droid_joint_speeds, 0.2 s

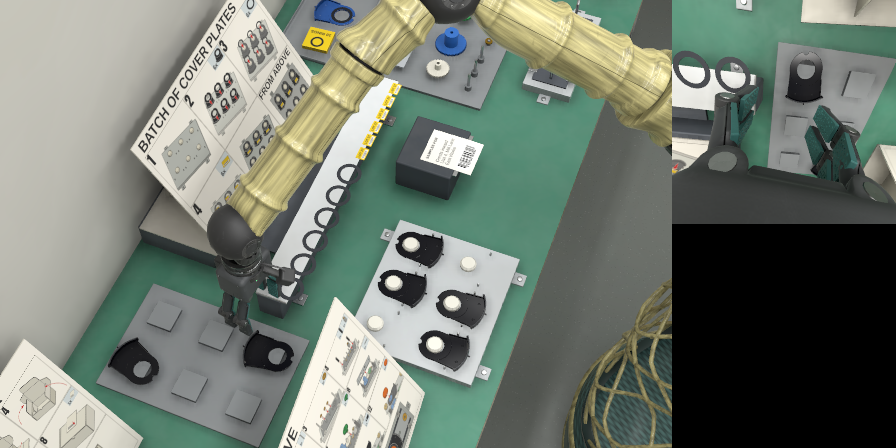R joints 136 34 7 88 -37 -53 72, 792 -492 113, -1 1 -100, 92 39 0, 73. Torso joints 579. Base. Camera 1117 342 1716, -28 -46 -84, -82 57 -4

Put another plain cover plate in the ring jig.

[-0.53, -0.10, 0.30, -0.92, 0.23, -0.40, -0.14, 0.35, 0.002, 0.000, 0.000, 0.00]
